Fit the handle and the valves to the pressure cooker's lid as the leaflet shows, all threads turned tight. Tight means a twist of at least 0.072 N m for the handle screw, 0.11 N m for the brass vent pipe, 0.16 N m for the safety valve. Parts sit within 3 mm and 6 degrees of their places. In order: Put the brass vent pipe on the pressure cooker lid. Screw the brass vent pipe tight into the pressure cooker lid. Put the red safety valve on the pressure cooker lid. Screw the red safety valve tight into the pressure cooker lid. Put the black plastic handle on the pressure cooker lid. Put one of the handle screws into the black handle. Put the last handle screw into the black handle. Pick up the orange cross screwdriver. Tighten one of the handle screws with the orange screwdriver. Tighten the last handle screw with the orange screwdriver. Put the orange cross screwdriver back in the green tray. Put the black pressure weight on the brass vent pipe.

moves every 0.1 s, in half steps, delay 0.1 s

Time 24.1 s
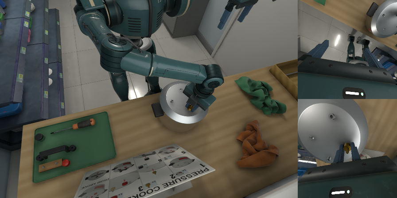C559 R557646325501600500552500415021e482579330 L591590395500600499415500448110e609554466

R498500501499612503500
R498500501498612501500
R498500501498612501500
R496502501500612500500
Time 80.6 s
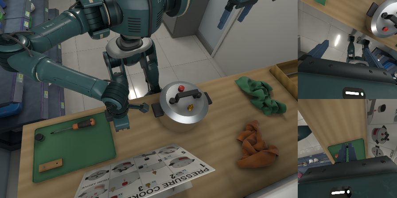C559 R490643304500600500530500404008e417579325 L591590395500600499415500448110e609554466

R598464547
R598464547
R598464545e589472491
R598464545e592470499
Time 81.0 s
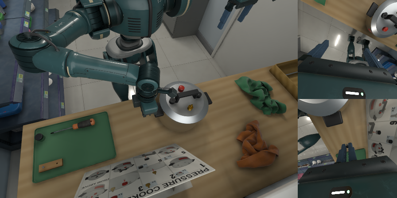C559 R512635315500600500530500404008e437573322 L591590395500600499415500448110e609554466

R598464547e594474505
R598464547
R598464545
R598464545
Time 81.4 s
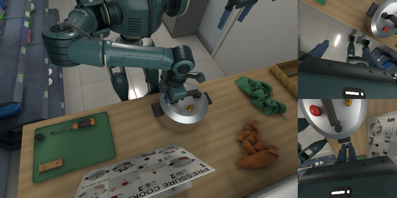C559 R534627326500600500530500404008e458568324 L591590395500600499415500448110e609554466

R598464547
R600466547
R598472547
R589492544
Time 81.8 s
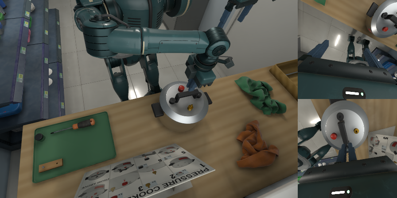C559 R556620337500600501530501404008e480567333 L591590395500600499415500448110e609554466

R576516537
R553542523
R531560511
R512560505e515522502
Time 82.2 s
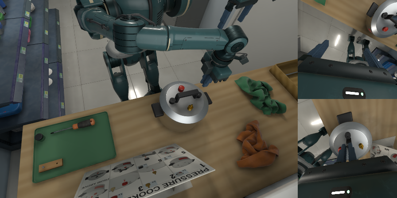C559 R568628343500600500530501405008e492572339 L591590395500600499415500448110e609554466

R503550501
R500528500
hold
R500498500498500501500
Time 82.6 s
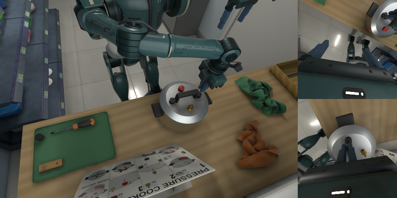C559 R569635343500600500530500404008e493574338 L591590395500600499415500448110e609554466

R500498500
hold
hold
hold
R501514496
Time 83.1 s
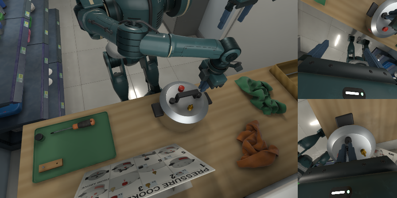C559 R569635343500600500530500404008e493574339 L591590395500600499415500448110e609554466

R502528493
R503528495
R502522499
R500518500
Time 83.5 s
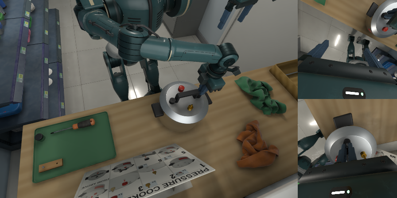C559 R569640342500600500530500405008e494577338 L591590395500600499415500448110e609554466

R500516500
hold
hold
R500500500
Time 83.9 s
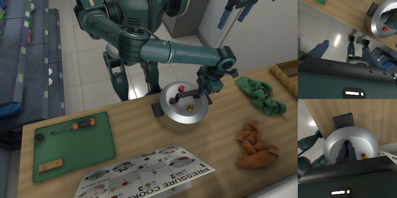C559 R569642342500600500530500404008e494578338 L591590395500600499415500448110e609554466

hold
hold
R500500500500500500509
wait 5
R500486500
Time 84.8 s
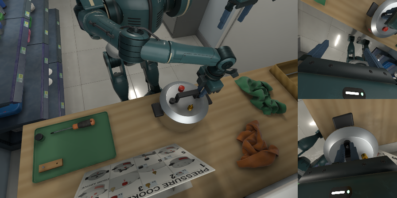C559 R569642342500600500530500404017e494578338 L591590395500600499415500448110e609554466

R500460500
R497430499
R494406495
R471416486500496500503
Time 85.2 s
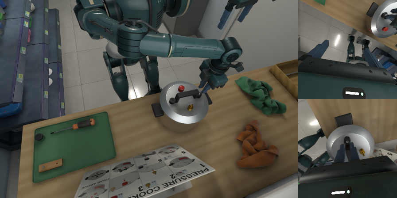C559 R569628342500600499530500405017e493572339 L591590395500600499415500448110e609554466

R434456470502488499500
R407496456502482499500
R399522452500480500500
R398532454501482502500
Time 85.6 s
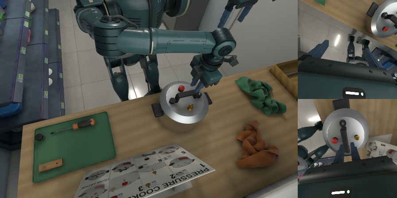C559 R551625333501600500541499409020e474568329 L591590395500600499415500448110e609554466

R399534456501482502500e403510463
R400534453501482502500e401510472
R400532453500482500500e399516479
R400534453500482500500e399522485
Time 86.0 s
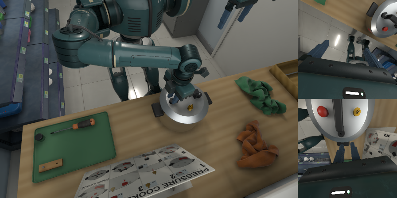C559 R528632323501600500553499415020e452571322 L591590395500600499415500448110e609554466

R400534453501482502500e403524492
R400534453501482502500e408524499
R400532455501482502500e410522507
R400532455501482502500
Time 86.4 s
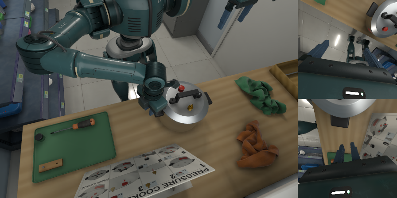C559 R506639312500600500565500424020e431577322 L591590395500600499415500448110e609554466

R400532453500482500500
R400534453500482500500
R400534453501482502500
R400532453501480502500
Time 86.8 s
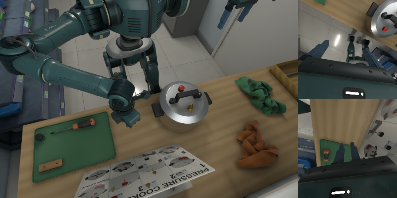C559 R483647301500600500575500434020e412583327 L591590395500600499415500448110e609554466

R400532453500480500500e437518532
R400532453500482500500
R402532453500482500500
R402534453500482500500
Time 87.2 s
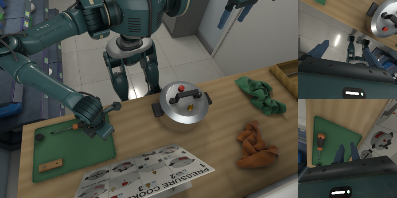C559 R461654291500600500584500445020e399588334 L591590395500600499415500448110e609554466

R400532453500482500500
R400532453501480502500
R400532453501480502500
R402534453500482500500
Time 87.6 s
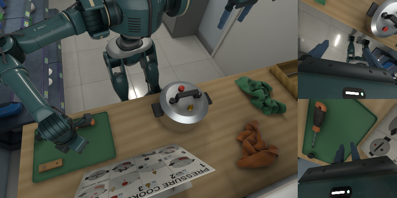C559 R438661280500600500591500458020e393592339 L591590395500600499415500448110e609554466

R400534453500482500500
R400532453500480500500e503504501
R402532453500480500500e510504493
R409530457498482501500e516508483
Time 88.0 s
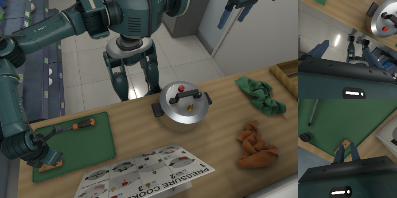C559 R416669269501600501596500471020e393593339 L591590395500600499415500448110e609554466

R422526463498486501500
R448516474498490501500
R477506488
hold
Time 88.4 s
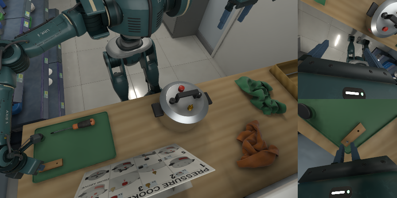C559 R404673264500600500598500478020e396595336 L591590395500600499415500448110e609554466

hold
R500500500
hold
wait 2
R503514503
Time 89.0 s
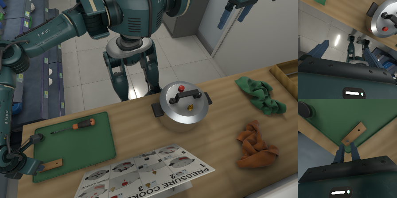C559 R404673264500600500598500478020e396595336 L591590395500600499415500448110e609554466

R504530507
R504534505
R501530502
R500518500
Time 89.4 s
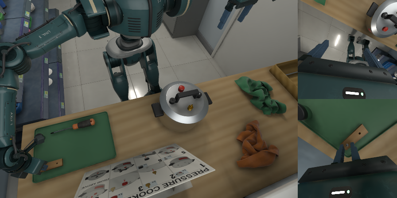C559 R404679265500600500598500478020e397597335 L591590395500600499415500448110e609554466

hold
hold
R500498500500500500496
hold
R500500500500500500496
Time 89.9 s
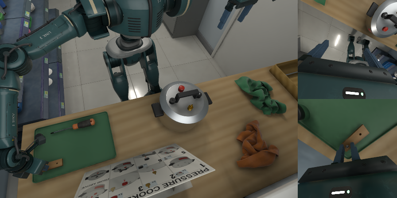C559 R405680265500600500598500478016e397598335 L591590395500600499415500448110e609554466

hold
R500500500500500500497
hold
R500500500500500500497
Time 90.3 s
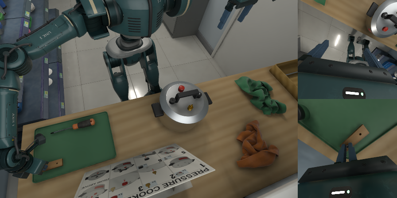C559 R405680265500600500598500478009e397598335 L591590395500600499415500448110e609554466

hold
hold
hold
R500476500
R505454503500498500500
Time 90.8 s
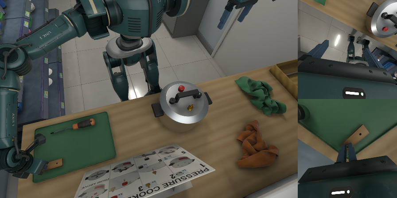C559 R405679265500600500598500478008e397597336 L591590395500600499415500448110e609554466

R533446517500488500500
R564450532502478499500
R584460543500470500500
R592470547500466500500
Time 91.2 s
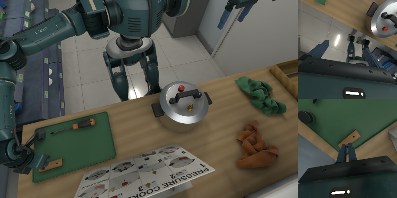C559 R414668270500600500599500490008e391594340 L591590395500600499415500448110e609554466

R595474550502466499500
R597474550502466499500e504488499
R597474550500466500500e510488493
R594476548500466500500e515488487
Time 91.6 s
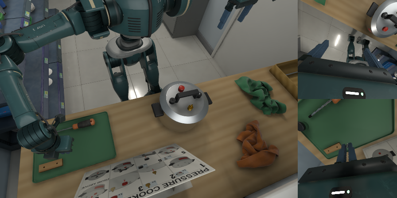C559 R436662281500600500599500516008e391591340 L591590395500600499415500448110e609554466

R594476548502466499500
R596474548502466499500
R595474550502466499500
R595474550501466497500
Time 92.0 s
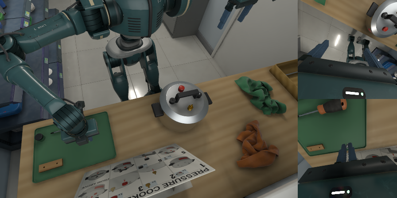C559 R457656292499600500591501542008e397589335 L591590395500600499415500448110e609554466

R594476548499466498500e547482469
R594476548500466500500e558478465
R596474548500466500500e563478466
R596474548502466499500e570476468
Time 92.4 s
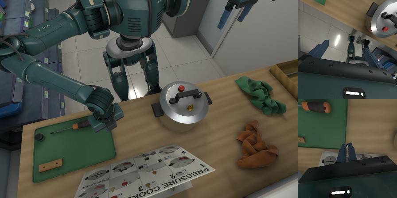C559 R478651303500600500577501564008e410585328 L591590395500600499415500448110e609554466

R594474546502466499500
R594474548500466500500
R594474548499466498500
R594474548501466497500
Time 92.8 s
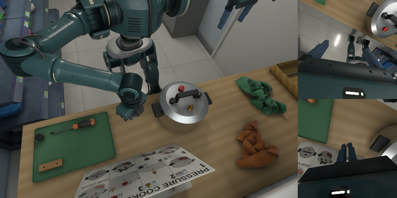C559 R499645314499600500557501582008e427580322 L591590395500600499415500448110e609554466

R596474548502468499500
R596474548500468500500e597478495
R594476548500466500500e595478502
R591476545499466498500
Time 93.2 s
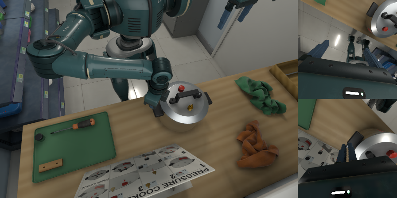C559 R521639325499600500534500594008e448576321 L591590395500600499415500448110e609554466

R579478538499472498500
R560484532500480500500
R533492517500488500500
R510496505
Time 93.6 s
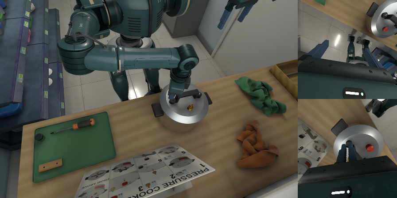C559 R536635334499600500516500599008e462575323 L591590395500600499415500448110e609554466

hold
hold
hold
hold
hold
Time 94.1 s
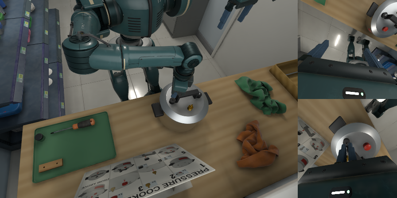C559 R537635334500600500515500599008e462575323 L591590395500600499415500448110e609554466

hold
R502514493
R505526490
R504526492
R501520497
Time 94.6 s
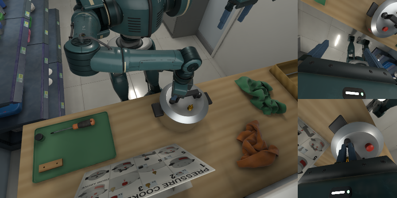C559 R537639332500600500515500599008e463577322 L591590395500600499415500448110e609554466

R500518500
R500516500
R500510500
hold
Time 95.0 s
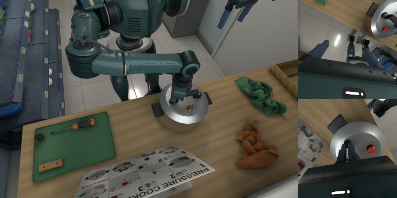C559 R537641332500600500515500599008e463579322 L591590395500600499415500448110e609554466

hold
hold
hold
R500504500
R500502500500500500508
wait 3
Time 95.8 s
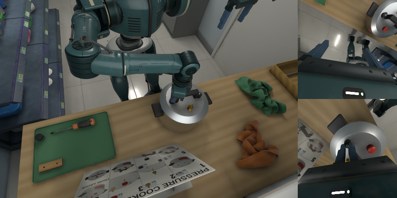C559 R537641332501600500515500599016e462579322 L591590395500600499415500448110e609554466

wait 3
R501498502
R498478501
R489458499500506500524
R453472491500534500500e453474498
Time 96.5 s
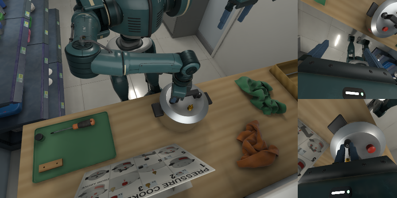C559 R537638332500600500516500599016e461576322 L591590395500600499415500448110e609554466

R416500484500564500500
R395520480500578500500
R391530479500580500500
R391534479500582500500
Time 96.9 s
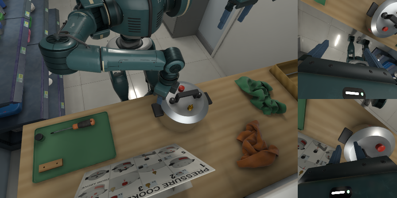C559 R518639328501600500560500580040e440576321 L591590395500600499415500448110e609554466

R392534481501582502500
R392534481501580502500e396516522
R392534481500580500500e399518531
R392534481500582500500e395528539
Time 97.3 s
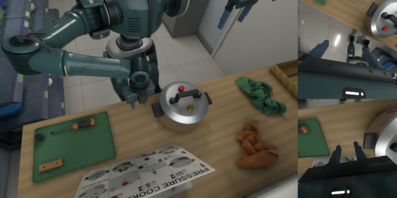C559 R494646324500600500595500530040e416580326 L591590395500600499415500448110e609554466

R392534481501582502500e399534546
R391534479501580502500e406534554
R393534479500580500500e413536563
R394532481500580500500
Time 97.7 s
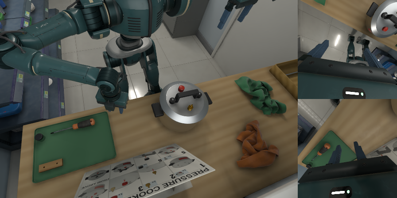C559 R470654319501600500595500469040e394588338 L591590395500600499415500448110e609554466

R392534481501580502500
R394534481501580502500
R397532479499576503500
R413526483499564503500
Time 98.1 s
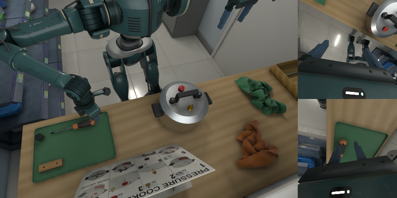C559 R446661314501600500559500419040e380595354 L591590395500600499415500448110e609554466

R436520488500550500500e476520545
R465512494500528500500
hold
hold
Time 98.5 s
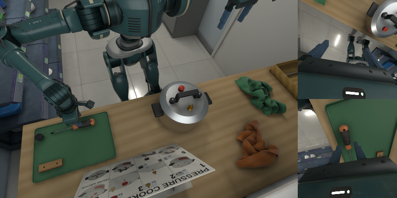C559 R434665312501600500531500405040e376598360 L591590395500600499415500448110e609554466

hold
hold
hold
hold
R489512497
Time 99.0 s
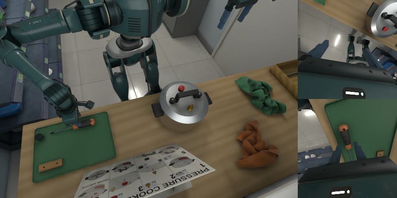C559 R434665312500600500532500405040e376598360 L591590395500600499415500448110e609554466

R475526495500498500500
R469538495
R471544494500498500500
R482546497
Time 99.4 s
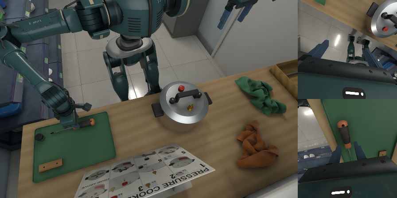C559 R429672311500600500533500406040e376598362 L591590395500600499415500448110e609554466

R493544498
R497538499
R500532500
R500518500
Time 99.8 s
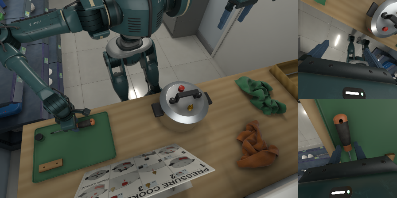C559 R427681311500600500533500406040e377597359 L591590395500600499415500448110e609554466

hold
hold
R500500500500500500460
hold
hold
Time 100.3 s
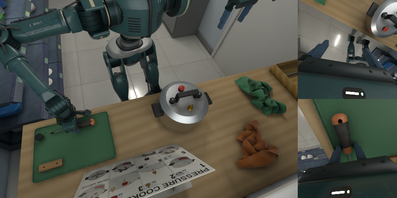C559 R427682311500600500533500406036e377597359 L591590395500600499415500448110e609554466

hold
hold
hold
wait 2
R502476499 L484504488497466505460
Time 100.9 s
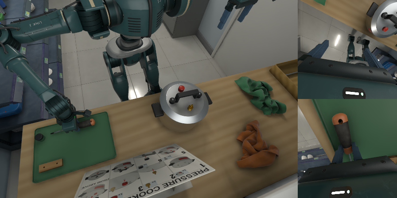C559 R427682311500600500533500406026e377597359 L591590395500600499415500448110e609554466

R507452502 L468508476497432509500
R533442511504498492500 L462510472498420513500
R561438521509494487500 L462510472498420513500
R582440527511494482500 L464510471500418515500e502500480
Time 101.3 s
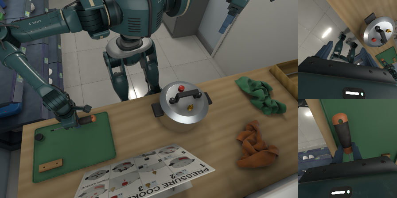C559 R434670313505600503535501406026e376597360 L583592390493600495456493410077e608551463

R591446531512494479500 L462510472501418516500e504504480
R595448529512494479500 L461510470503418518500e495492483
R595448531512494477500 L461508470505418517500e491486484
R594448532512494477500 L461508470506420519500e499496482
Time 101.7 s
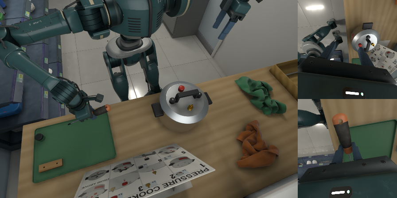C559 R455658320521597513540504408026e380595354 L574594383485598490519493402070e607550458

R594448532512494477500 L462510472508420520500
R595446529510494478500 L464510471511420522500
R595446529509494476500 L462508472511420522500
R595446531511494476500 L462508472513420521500e495492483
